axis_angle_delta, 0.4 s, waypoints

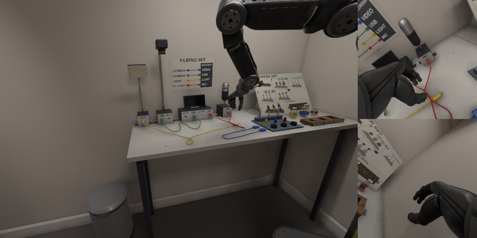R 462 -213 966, 72 -5 -69, 69 11 71, 30, tips 12 18 104, 20 61 105, 5 61 105, -8 33 56, -18 33 50. L 313 460 931, 8 -8 -99, -74 -67 -1, 27, tips 13 -20 104, 20 -59 105, 5 -59 105, -8 -34 56, -18 -33 50. Base. Camera -559 507 1164, 89 31 -33, 31 -95 -4

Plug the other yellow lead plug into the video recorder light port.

right position: 0.0 0.0 0.0; rotation: 0.99 0.14 -0.06 0.1; thumb: 0.0 0.0 0.0; index: 0.0 0.0 0.0; middle: 0.0 0.0 0.0; ring: 0.0 0.0 0.0; little: 0.0 0.0 0.0
left position: -0.8 0.4 -4.2; rotation: -0.08 0.42 0.91 0.8; gripper: 2.7; thumb: 0.0 0.1 0.0; index: 0.0 -0.1 0.1; middle: 0.0 0.0 0.0; ring: 0.0 0.0 0.0; little: 0.0 0.0 0.0
base: 0.0 0.0 0.0
